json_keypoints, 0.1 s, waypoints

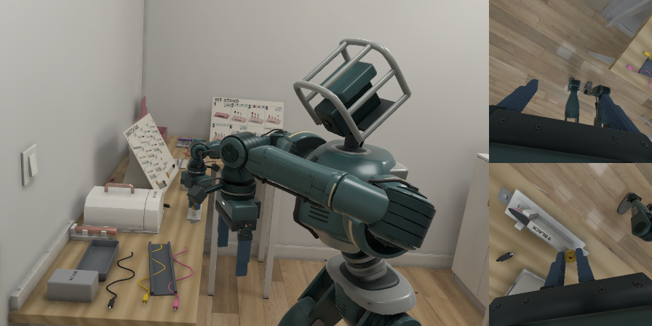R 279 -575 53, 0 -1 -100, -58 81 -1, 20. L 410 239 278, 0 0 -100, 0 -100 0, 110. Base. Camera 700 1053 712, -33 -90 -28, -94 32 9
{"right": {"points": [278.9, -573.5, 173.1, 290.7, -590.6, 53.2, 267.8, -558.4, 52.9]}, "left": {"points": [410.3, 238.5, 397.7, 410.4, 173.6, 277.7, 410.2, 303.6, 277.8]}, "base": [0.0, 0.0, 0.000]}

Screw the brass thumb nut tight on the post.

{"right": {"points": [278.9, -574.2, 173.5, 278.8, -589.1, 53.5, 279.7, -559.4, 53.5]}, "left": {"points": [410.4, 238.6, 397.8, 410.5, 173.6, 277.8, 410.3, 303.6, 277.8]}, "base": [0.1, 0.5, 0.001]}
